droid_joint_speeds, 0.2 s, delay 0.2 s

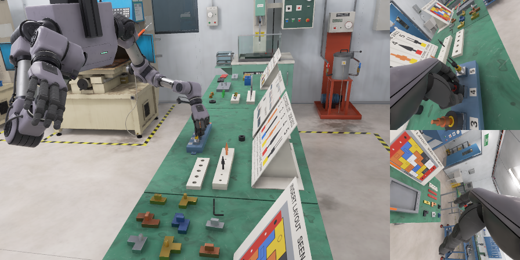R joints 25 32 122 -7 -104 -2, 482 -505 443, 2 -58 -82, 96 -23 19, 96, tips 15 -12 123, 26 105 124, 5 106 125, -16 106 122, -40 102 103. L joints -24 38 115 52 -54 -32, 341 353 65, 0 1 -100, -76 65 1, 26, tips 16 -29 124, 23 -70 125, 5 -69 125, -11 -40 61, -27 -37 56. Torso joints 613. Base. Camera 1120 -871 666, -51 78 -38, 85 53 -6

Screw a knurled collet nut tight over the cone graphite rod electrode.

[0.01, -0.02, -0.01, -0.01, 0.00, -0.01, 0.00, 0.000, 0.000, 0.000, 0.000, 0.000, 0.000, 0.000, 0.000, 0.000, 0.000, 0.000, 0.000, 0.000, 0.000, 0.000, 0.02, 0.01, -0.02, 0.03, -0.02, -0.01, 0.89, -0.005, 0.016, 0.008, 0.000, -0.007, 0.001, 0.000, -0.005, 0.003, 0.000, -0.003, -0.007, 0.000, -0.005, -0.006, 0.000, 0.000, 0.000, 0.00]
